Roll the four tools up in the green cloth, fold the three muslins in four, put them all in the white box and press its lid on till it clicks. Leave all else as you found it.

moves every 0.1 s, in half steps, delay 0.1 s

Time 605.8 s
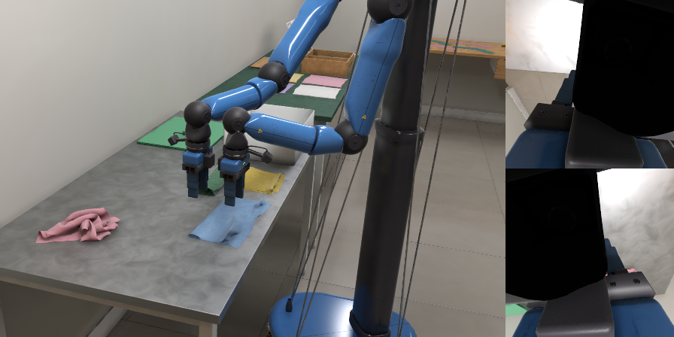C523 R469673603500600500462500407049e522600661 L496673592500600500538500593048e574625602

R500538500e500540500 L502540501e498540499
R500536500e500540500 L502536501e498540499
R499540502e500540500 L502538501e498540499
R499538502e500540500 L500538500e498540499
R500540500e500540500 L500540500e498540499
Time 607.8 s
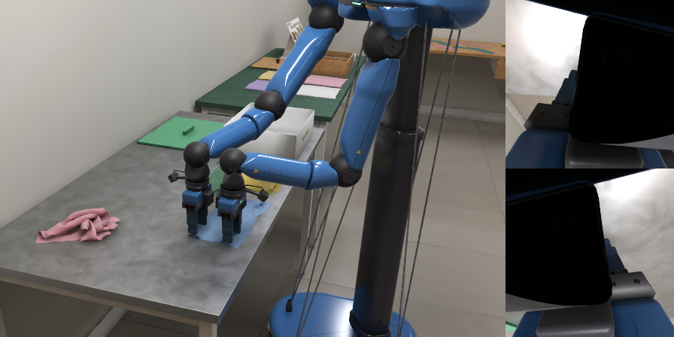C523 R469701603501600502462502407049e520621659 L495701592501600502537498593048e573649602

R498518499 L497520501
R500512500 L499514502
R500506500
L500500500
hold
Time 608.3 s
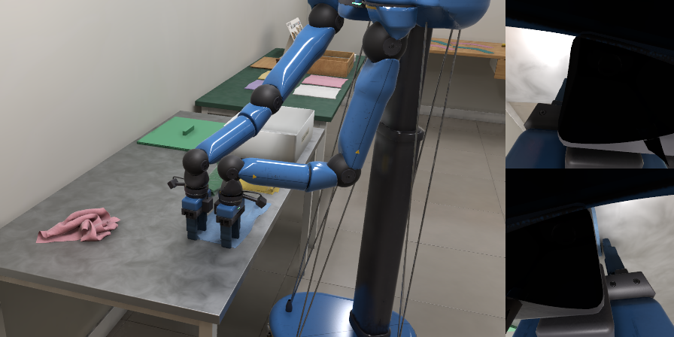C523 R469705602501600503462504407049e517615655 L494705593502600503537497593048e572649602

hold
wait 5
R499502502 L501502498
R499506502 L501504498
R500508500 L500506500
R502508501 L499508502
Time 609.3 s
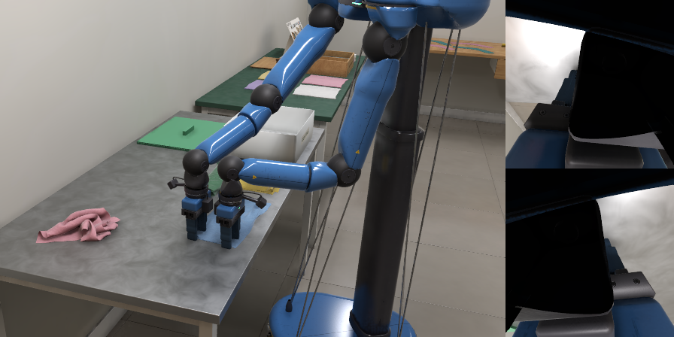C523 R469705603501600503462503407048e517614655 L494705592501600503537497593048e572649602

R502510501500500500494 L499508502503500499494
hold
L500510500
hold
R501508503 L501508503
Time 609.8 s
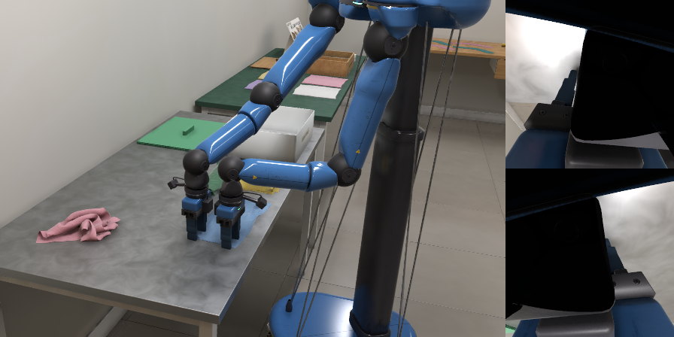C523 R469705602501600502462502407044e516613654 L494705592501600502537497593045e572648602

hold
R501508503503500499492 L501508503501502498490
hold
hold
hold
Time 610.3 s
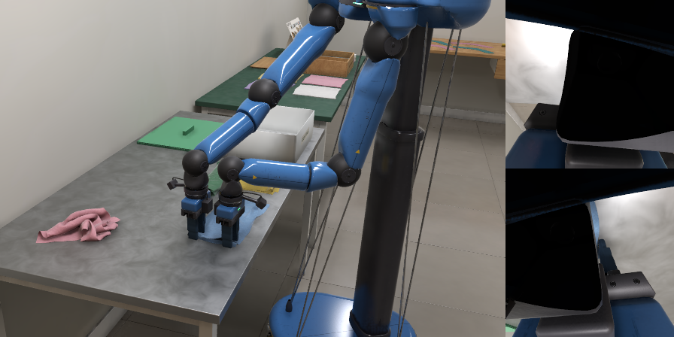C523 R469705602501600503462504407033e515610653 L494705592501600503537497593033e572649602

R503510503500500500492 L500508500501500498492
hold
R503508503500500500497
R501508503
R501510503501500498494 L500508500500500500490
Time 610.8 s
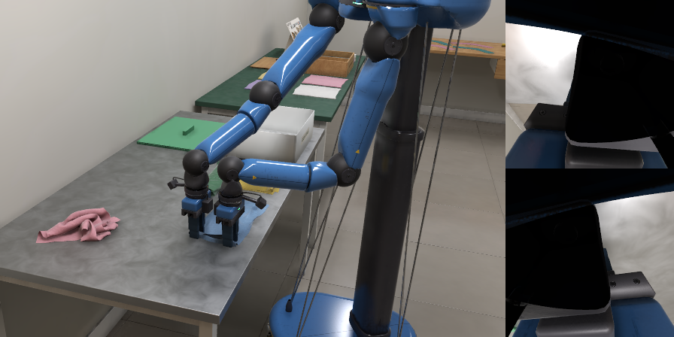C523 R469705602501600503462503407023e516613654 L494705592502600503537496593025e572648602

hold
hold
hold
R502508501500500500491 L500508500499500497493
hold
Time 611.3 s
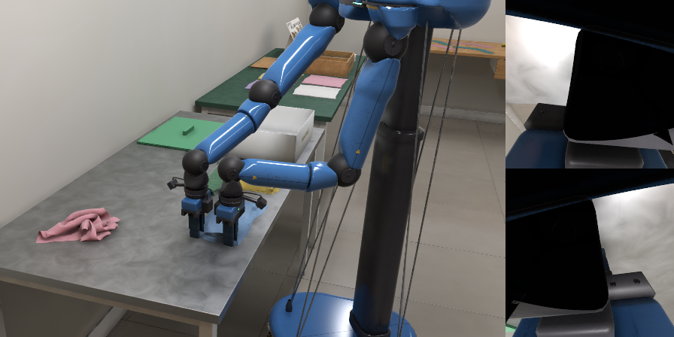C523 R469705602501600503462504407018e515611653 L494705592501600504537496593016e572649602

R501510503
L502508501500500500500
L502508501500500500495
L500508500501500498495
hold
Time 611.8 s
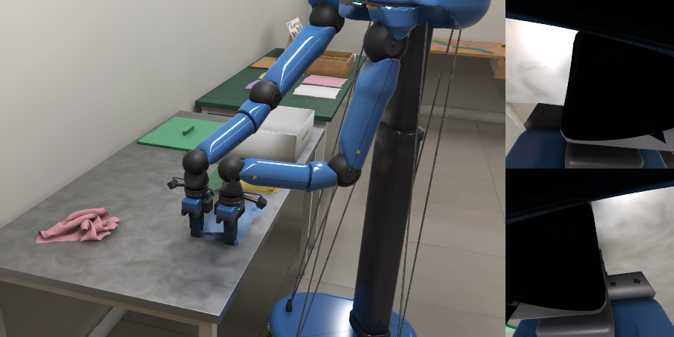C523 R469705602501600503462503407008e515611654 L494705592501600503537497593004e572649602

L500510500
R501508503
L500508500500500500490
hold
R501510503
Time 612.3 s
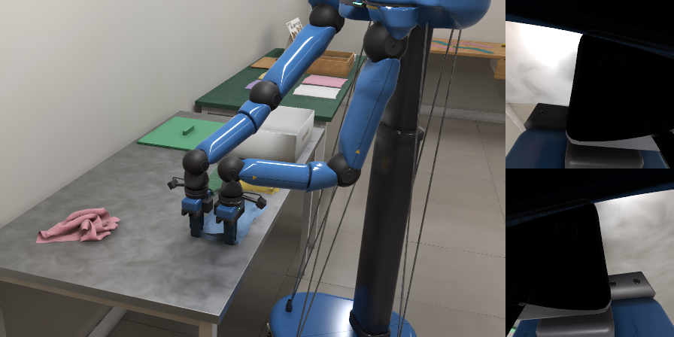C523 R469705602501600503462503407008e516612654 L494705592501600503537496593003e572649602

hold
hold
hold
R501508503
L500510500
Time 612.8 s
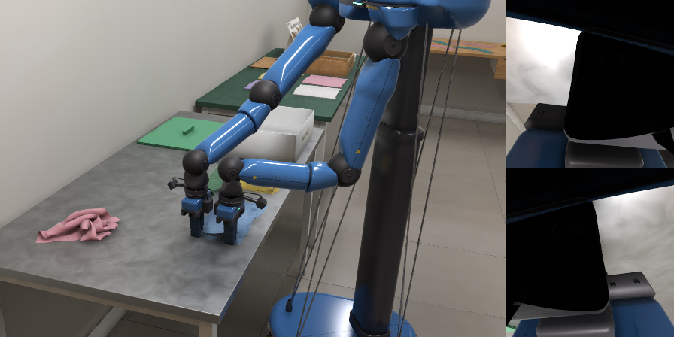C523 R469705602501600503462503407008e515611654 L494705592501600503537497593003e572649602

hold
R501510503 L502508501
hold
L500508500
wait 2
R501508503 L500510500
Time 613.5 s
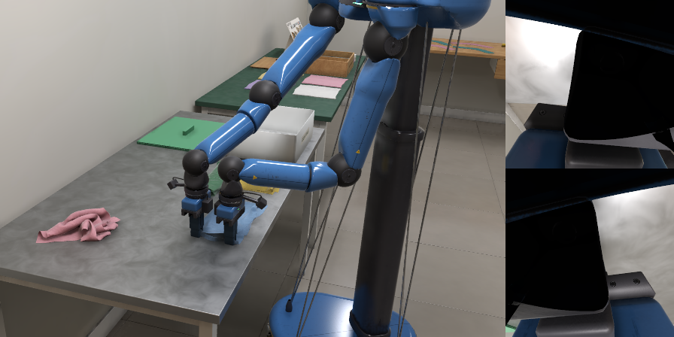C523 R469705602501600503462503407008e515611654 L494705592501600503537497593003e572649602

hold
L500508500
R501510503
hold
hold
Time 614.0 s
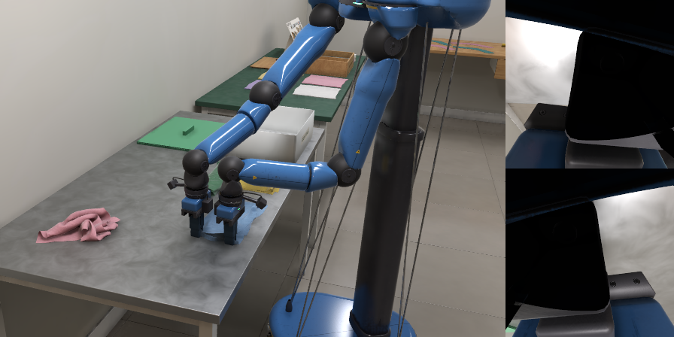C523 R469705602501600503462503407008e516612654 L494705592501600503537496593003e572649602

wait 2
R501508503 L500510500
hold
L500508500
R501510503
hold
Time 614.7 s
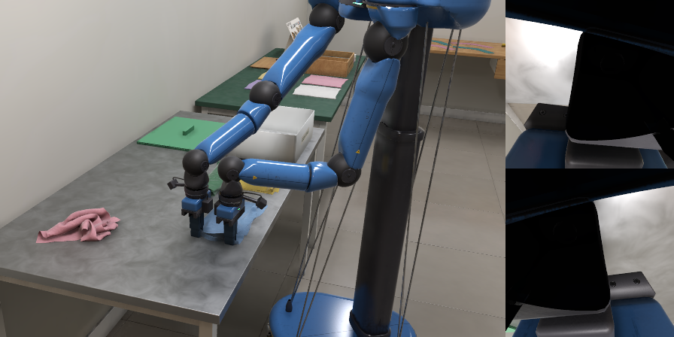C523 R469705602501600503462503407008e516612654 L494705592501600503537496593003e572649602

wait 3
L500510500
R501508503
L500508500
R501510503
hold
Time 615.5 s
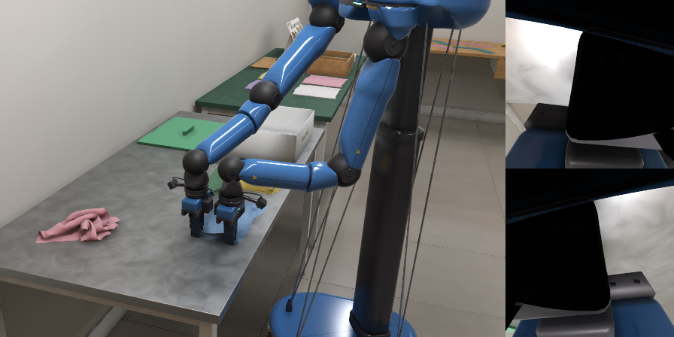C523 R469705602501600503462503407008e516612654 L494705592501600503537496593003e572649602

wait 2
L500510500
R501508503
L500508500
hold
R501510503
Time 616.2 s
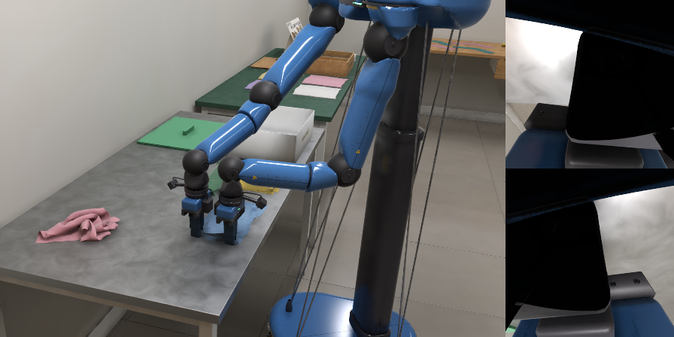C523 R469705602501600503462503407008e516612654 L494705592501600503537496593003e572649602

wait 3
L500510500
hold
hold
R500500504 L501500503
R502490507500500500500 L502488505498500499500
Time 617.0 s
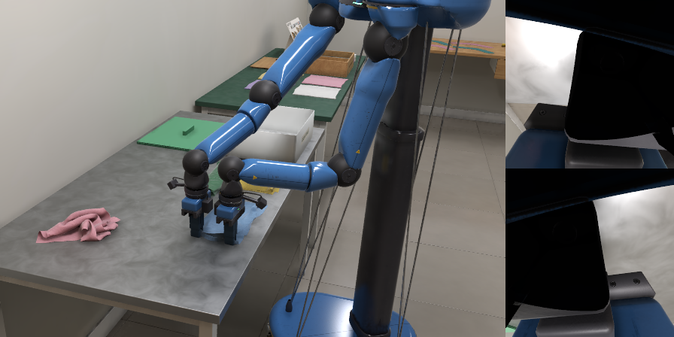C523 R469705602501600503462503407008e515611654 L494705592501600503537497593003e572649602

R502474507497500501495 L502474507
R505464510 L503466508496502500500
R506462511497498501500 L503462508
R505466508497498501500 L503464508497500501500
R502474505497500501500 L502474507
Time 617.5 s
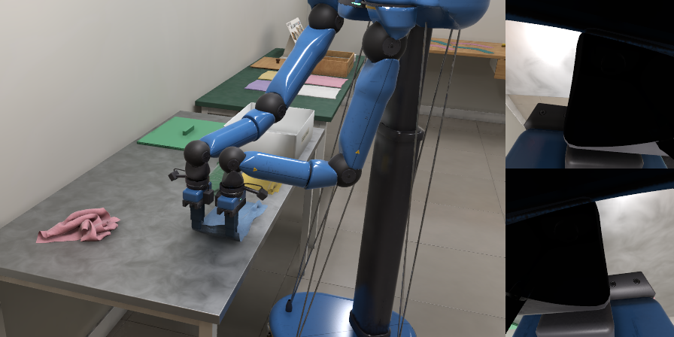C523 R469698604500600502463502407007e522623661 L494698594501600501538499593003e573649602

R501484503 L500484504498500499500
R501494503
hold
hold
hold
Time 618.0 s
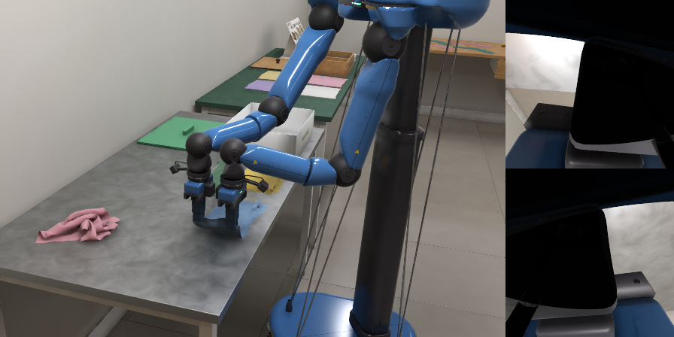C523 R470694605500600500463500407003e523626664 L495694595501600500538500593003e573649603

hold
hold
R501500498
R499500497
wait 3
R502492505496500499500 L502490505499500504500
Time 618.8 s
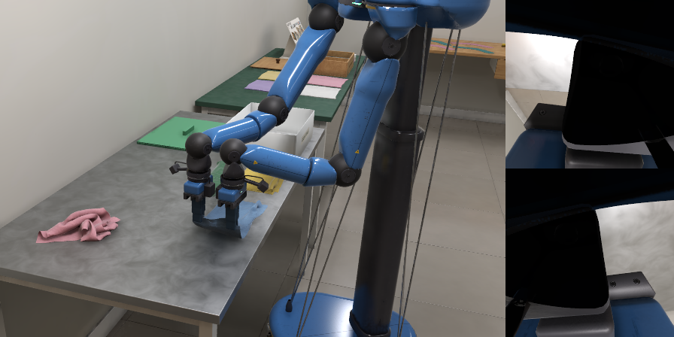C523 R470694605500600500463500407003e523626663 L495694595501600500537500593003e573649603

R502482511493500497500 L502482511497500507500
R502474518491500496500 L504476519496498509500
R504472523489498496500 L504472523496498511500
R505472526487498495500 L505470526496498511500
R505472526487500495500 L504470527496498511500
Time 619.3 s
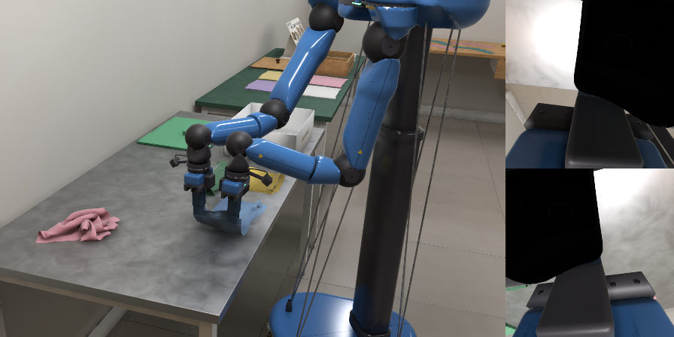C523 R470689609502600493463495407003e525631669 L495689598494600497536505593003e577649604

R505476526489500496500 L505476526494498510500
R507480526493500497500 L507480526495498509500
R509484527493500497500 L507484526495500507500
R510486525492500499500 L508486529495500507500
R511488528492500499500 L510488530495500507500
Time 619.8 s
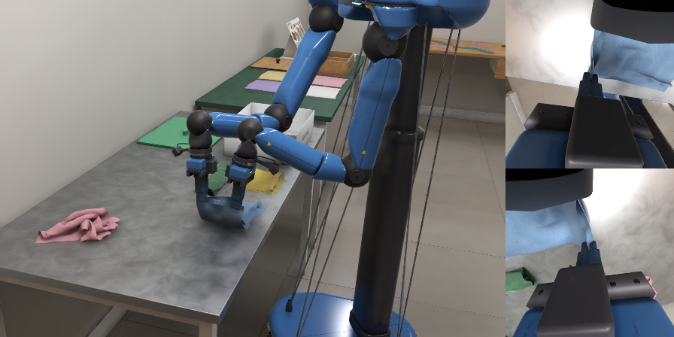C523 R472683616506598483463486408003e528636677 L497683606485598491534513593003e581650605

R512488530494500498500 L512488530496500505500
R514490531494502498500 L514488531496498505500
R512492530494502498500 L514490531498498506500
R514492531496500499500 L514494531499500504500
R513494533496500500500 L514494531
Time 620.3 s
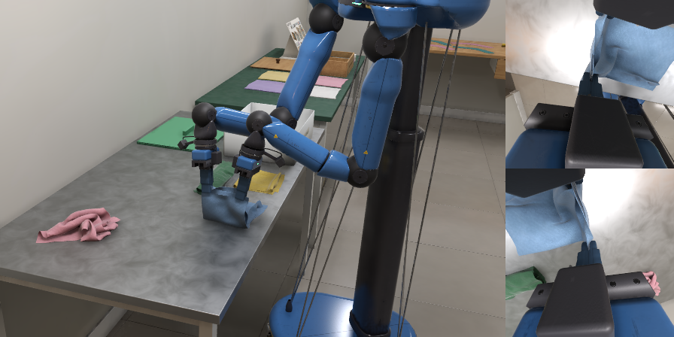C523 R475680623506597477462481409003e533641685 L500680614480597487532519593003e585650605

R511498532 L514498531497500501500
R512500530 L512500530
R512504530 L512504530
R513508533503500499500 L514506531503500499500
R513510533 L513510533
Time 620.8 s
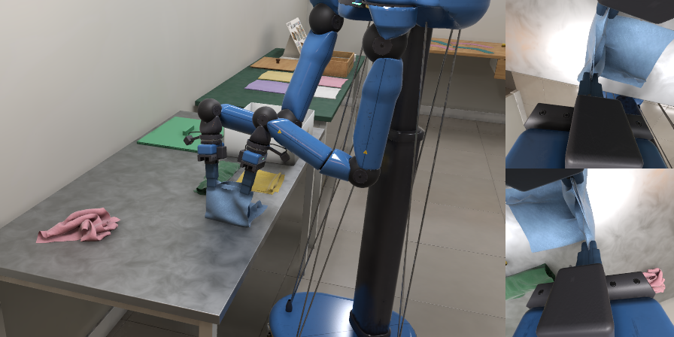C523 R478679633507597475462479410003e538644691 L503679623478597486532521592003e587650606

R514512531502500501500 L513512533503502499500
R512516530502500501500 L514514531503502497500
R512518530504500500500 L512516530
R512516530 L510518530501500498500
R511518528502498501500 L511518528501500496500
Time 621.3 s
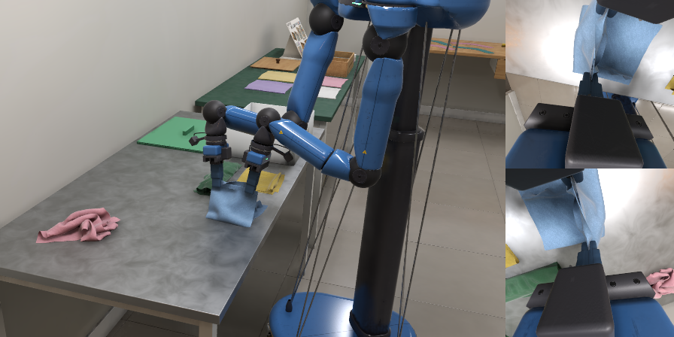C523 R482683642507597477462481409003e543647696 L507683632480597488533518593003e587650606

R510520525504498501500 L511520528503500497500
R511524526 L511522528
R511528528504500501500 L511528526501500496500
R511534528504500501500 L511532526
R510534525504500501500 L510534525503502497500
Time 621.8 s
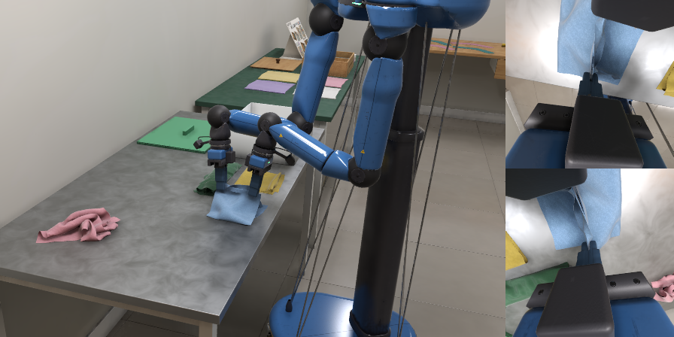C523 R485690649506598480463484409003e549648700 L510690640483598489533516593003e587650606

R509532521504500501500 L509532521503502497500
R507524516504500501500 L505524515501500496500
R505516510 L505516510
R502508505 L502508505
hold
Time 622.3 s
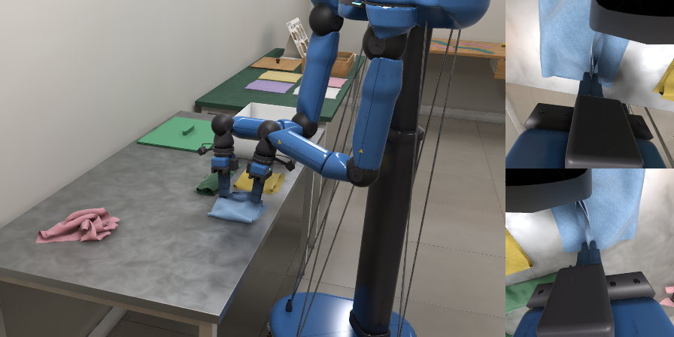C523 R487697655505598483463486408003e553649703 L512697645485598491534514593003e587650607

hold
hold
hold
R503506503502502501500 L503506503501502498500
R507512509504502501500 L508512507503504497500
R510516512506504500500 L510516508506504496500
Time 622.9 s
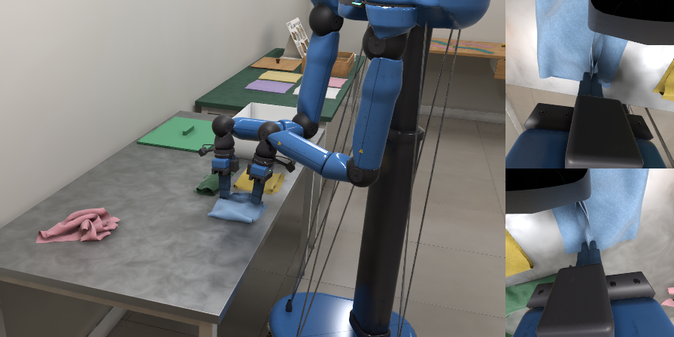C523 R487699655505599484462487408003e554649703 L512698645486599492535513593003e587650607

R511516511506504500500 L510518508506504496500
R510514508504502500500 L508516507503504497500
R508512507504502500520 L505510504501504498520
L501506503
R502502501
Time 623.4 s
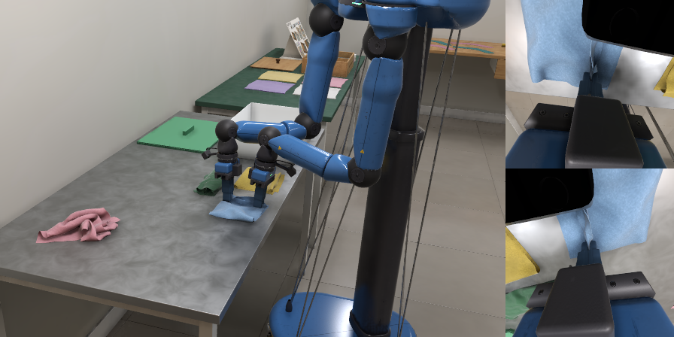C523 R490703658504599489460492409003e556650704 L514702647489599495539509592003e588650606

L500500500
R500500500
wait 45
R500500500500500500522 L500500500500500500522
hold
hold
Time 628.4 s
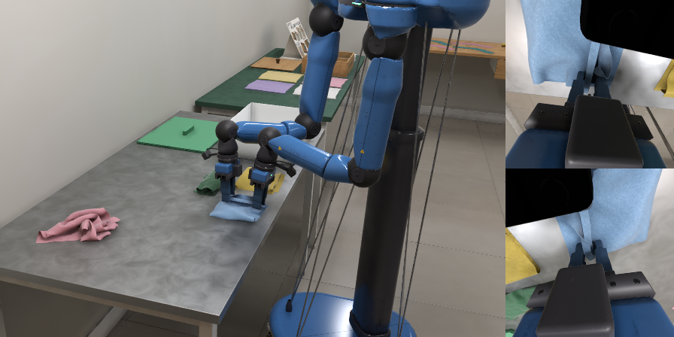C523 R490703658504599489460492409023e556650704 L514703647489599495539509592023e588650606

hold
hold
hold
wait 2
R499498502 L502498501
R501498503 L501498503
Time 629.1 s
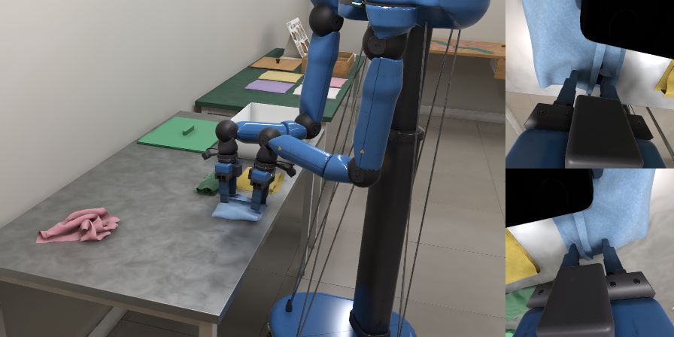C523 R490703658504599489460492409045e556650704 L514703647489599495539509592045e588650606

R503498503 L502496505
R505496508 L505496510
R507496516 L507496516
R511496526 L510496523
R516496532 L514496531
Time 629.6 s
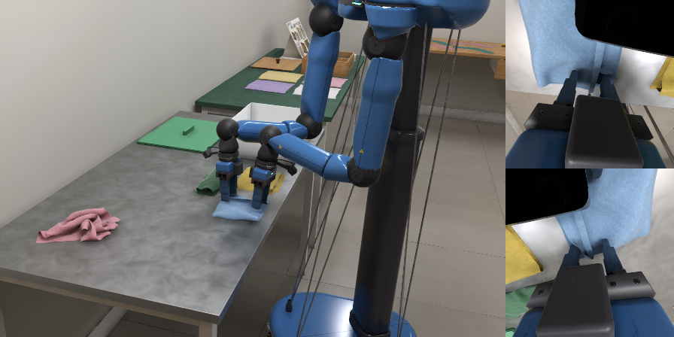C523 R490702660504599489460491409045e558650705 L515702649489599495539509592045e587650606

R515496534 L515496534
R514498531 L516496532
R510498525 L512498524
R509498516 L507498516
R503498508 L503498508
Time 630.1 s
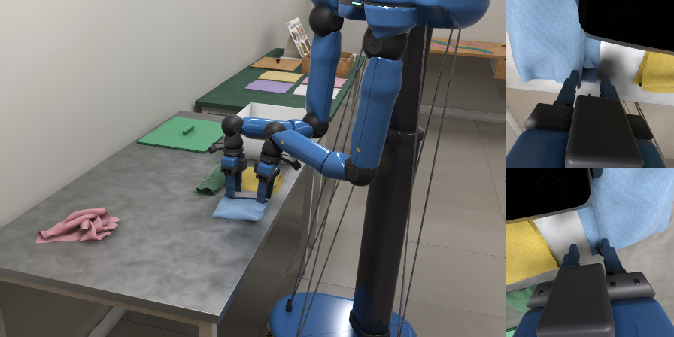C523 R494701668504599489460491409045e564650709 L519701658489599495539509592045e586650608

L501500503
hold
hold
hold
R502482501498500499500 L501482503499500502500
R503462503496502500500 L502462505499500504500
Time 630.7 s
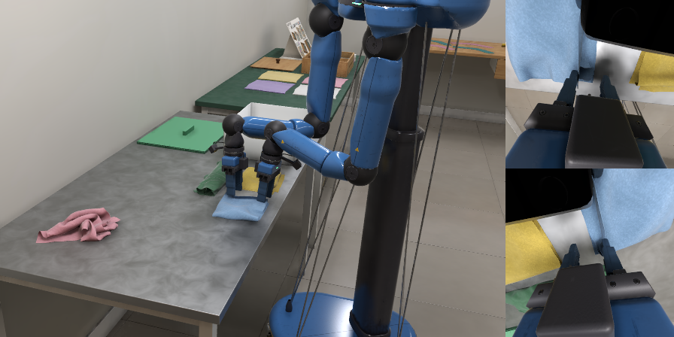C523 R494701669504599489460491409045e564650709 L519701659489599495539509592045e585650609

R502448505494502500500 L502448505498500506500
R504442506493500497500 L502442505498498506500
R502450505494500498500 L500450504498498506500
R501466503496500499500 L501464503497500503500
R500482500 L502482501
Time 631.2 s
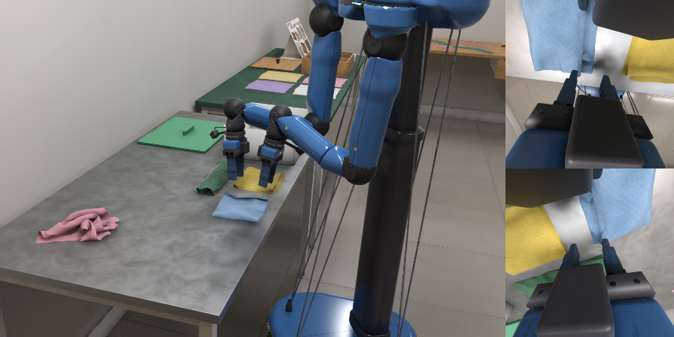C523 R495687671505598483459487410045e564650709 L520687660484598493538513592045e585650610

hold
L500500500
hold
B500501500
B503504499
B509511498
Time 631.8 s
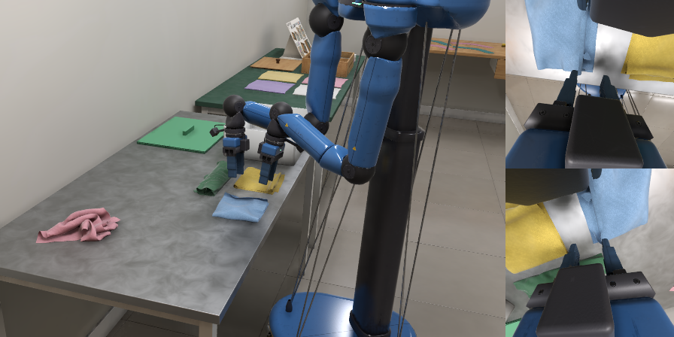C523 R495686671506598482459486410045e564650709 L520686660484598492538513592045e584650610

B516518496
R498500495 B523525494
B528532492
B532537491
B535540491
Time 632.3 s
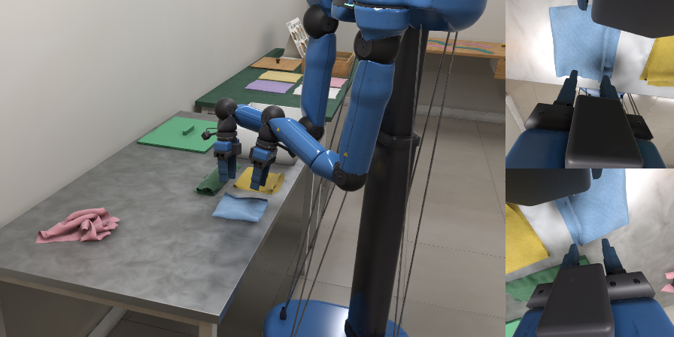C523 R487686658505598482457486411045e558650696 L512686646483598493540514591045e576650597

B538542490
B539543489
B539543489
B537542490
B534539491
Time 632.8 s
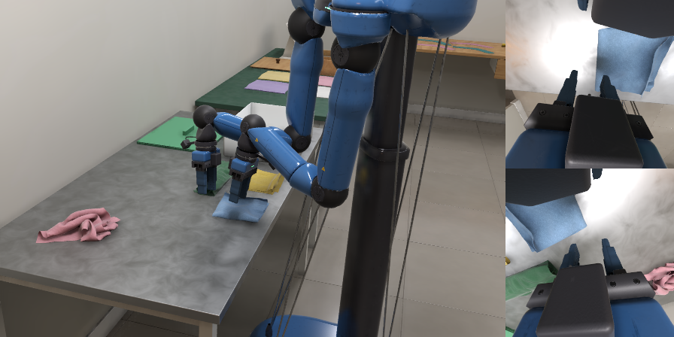C523 R472686634505598482454486412045e544650670 L496686622483598493543513589045e558650571

B530535492
B526529493
B520523494
B514516496
B507508498
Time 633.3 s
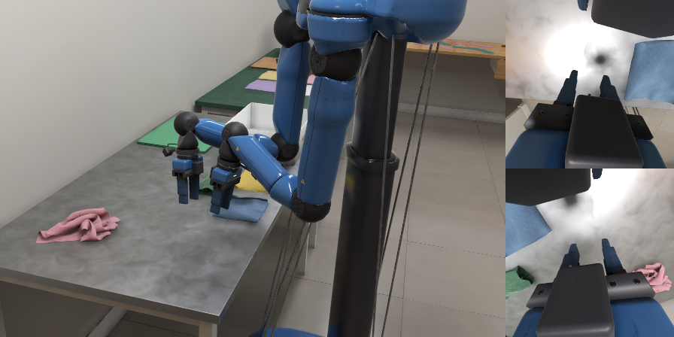C523 R460686618504598482451487414045e533650651 L484686605483598494546513588045e544650551

hold
hold
R479496509504502501497 L483494508502498501497
R449496511508504502500 L459492507506498500500
R424496512512506501500 L438488507508496500500
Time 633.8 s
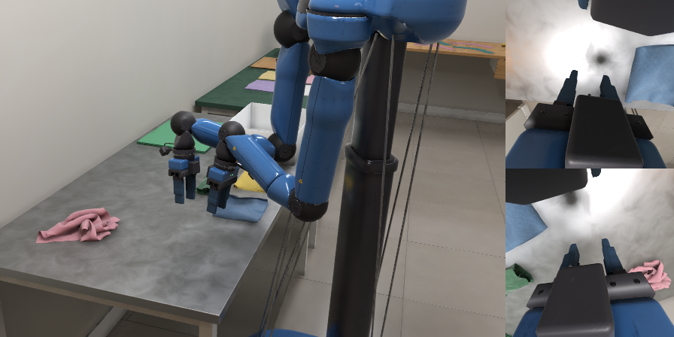C523 R457685618503599484450488414045e529650648 L481685605483598495545512588045e542650550

R409494514514508502491 L426484510508494500500
R401488518514508502500 L421480515508494500500
R400486522513508504497 L417478516510494501490
R400484522512510503500 L416476518508494500500
R401482518510510503500 L417474516506494500500
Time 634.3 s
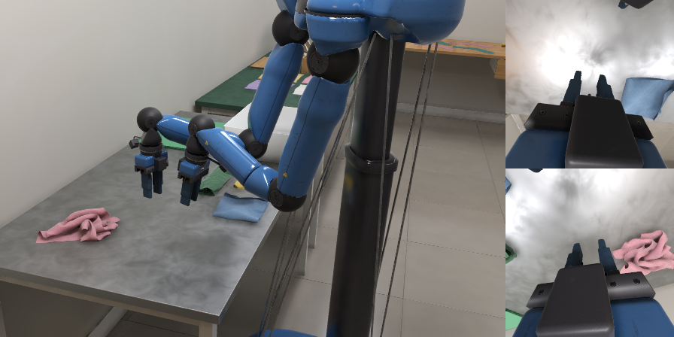C523 R433683622501600495445497417033e507647643 L462681608483599502541505591032e530647558

R405478513506508502500 L419472514504494501500
R411474512502508501500 L421470513502494501500
R411464512500510500500 L419464514502494499500
R407454513499510502500 L414458517501492498500
R407446513498510499500 L414456519501492498500
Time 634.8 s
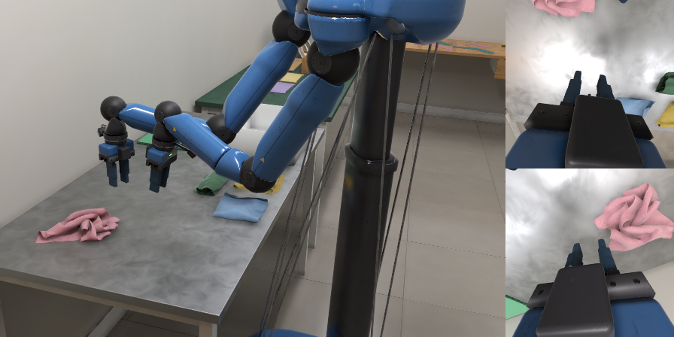C523 R404675626501600499437500423033e483635640 L436672612484599505535501594032e512639567

R412444510498510499500 L414456517501492498500
R420446511498508499500 L421458513500494500500
R433452508498506499500 L434462513500494500500
R453462505500506500500 L456472510
R470474504500504500500 L471480506500498500500
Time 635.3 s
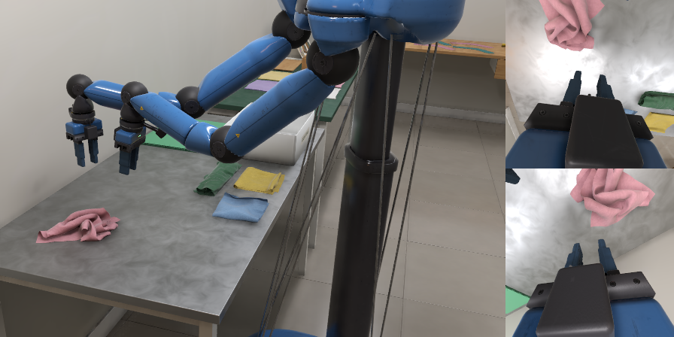C523 R384662629503600498431500427033e461615640 L416662616486599504529501596032e492623575

R487486503 L487490503
hold
hold
hold
hold
R500508500e500510500 L500508500e500508500
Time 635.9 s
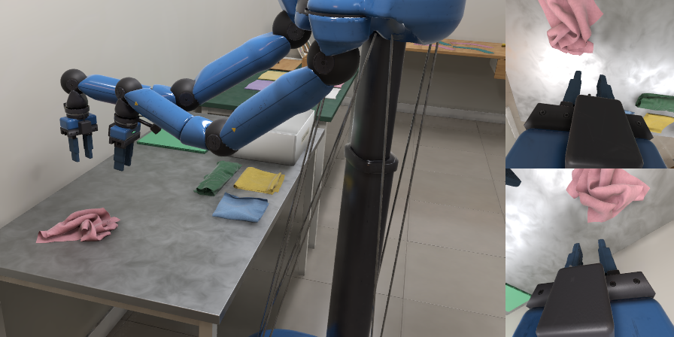C523 R380659629503600498430500429033e457609640 L412659617486599503528501596032e488619576

R500522500e500522500 L500520500e500522500
R500536500e500536500 L500534500e501536498
R500546500e502542501 L500546500e501544498
R500552500e502544501 L500552500e502544499
R500548500e502542501 L500548500e501542498
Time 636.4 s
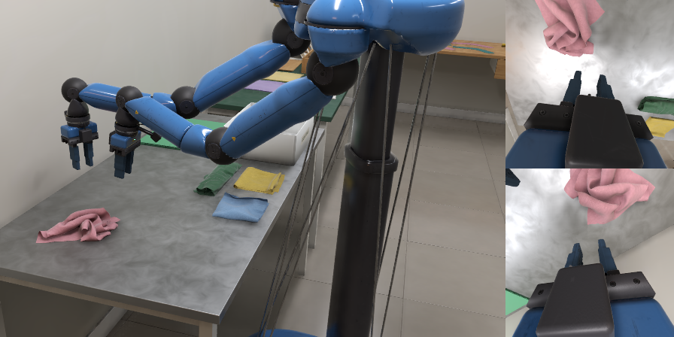C523 R380667629502600498430500429033e457616640 L412667617486599503528501596032e488626576

R500540500e500542500 L502540501e501542498
R501538498e500542500 L502538501e500542500
R501540498e500542500 L500540500e500542500
R500540500e502542501 L500542500e500542500
R500540500e502542501 L500540500e501542498
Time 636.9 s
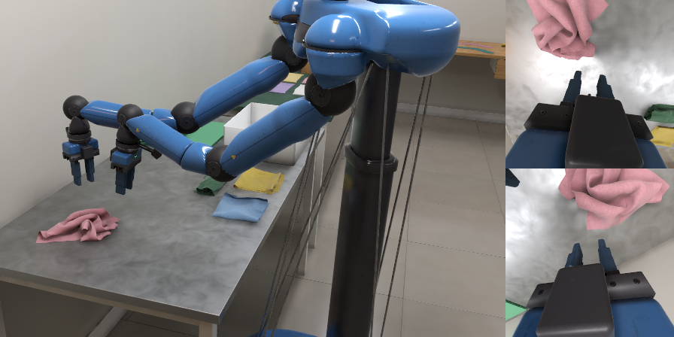C523 R380679629503600498430500428033e457628640 L412679617486599503528501596032e489638576

R500532500e500542500 L500532500e498540499
R502520501e500534500 L500520500e498532499
hold
hold
R500498500 L502498499
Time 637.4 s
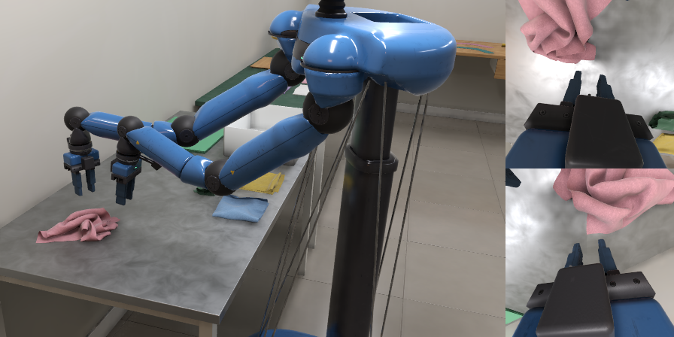C523 R380687629503600498430500428033e457637640 L412687617486599503528501596032e488647577

hold
hold
R499508498500502500500 L502512492510500501500
R497518497500506500500 L504522487519500499500
R498528491501510502500 L502524486517500499500
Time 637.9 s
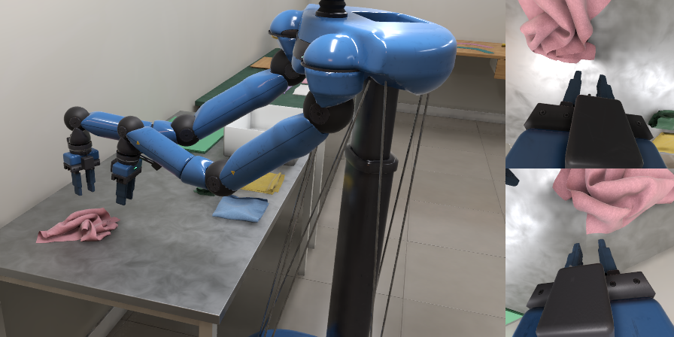C523 R379687629502600497430500429033e457636640 L413687616486599506528498596032e489648575

R496536486503514503500 L498520491511502499500
R496546484503518503500 L499518496506502500500
R496548484503518503500 L499516498504500499500
R497544489501512502500 L501510498
R497536495499506502500 L500504500
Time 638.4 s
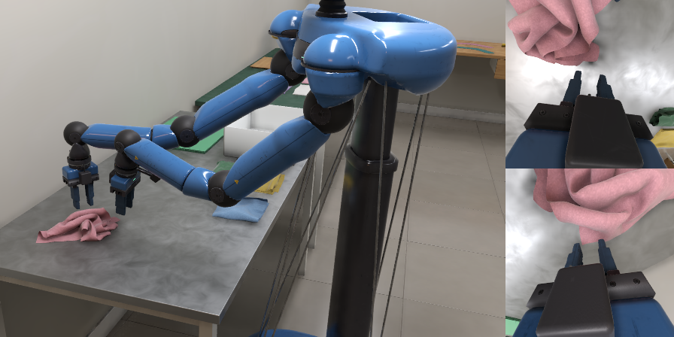C523 R378698626501600500420500439033e457636638 L413693614487598516529488595032e491652570

R501528498
R501520498500502500500
L500500500
R500502500
R500500500500500500497
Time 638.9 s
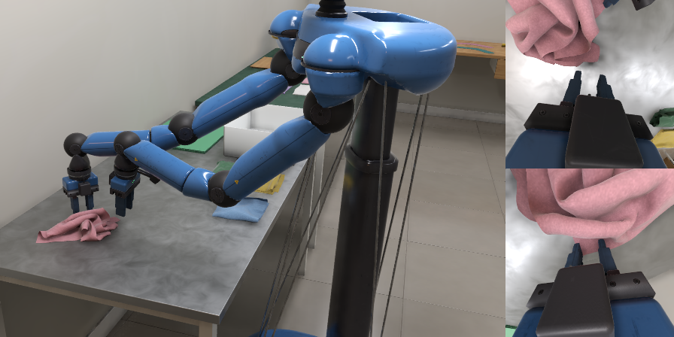C523 R378705625500600500418500442033e456635637 L412694614487598517529488595032e491652570

hold
hold
R502498501500500500496
R502498501500500500509
R500500500
